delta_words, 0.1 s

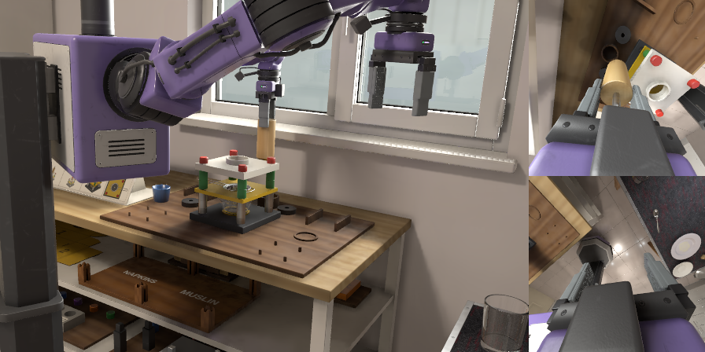R 236 97 936, 0 100 0, 54 0 -84, 94. L 18 232 1593, 0 100 0, -29 0 -96, 53. Base. Camera 515, 1 24 97, 100 -4 0

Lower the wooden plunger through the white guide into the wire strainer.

R right 0 tipaway 0 L left 27 up 44 near 41 cw 1 close 10 B500500500
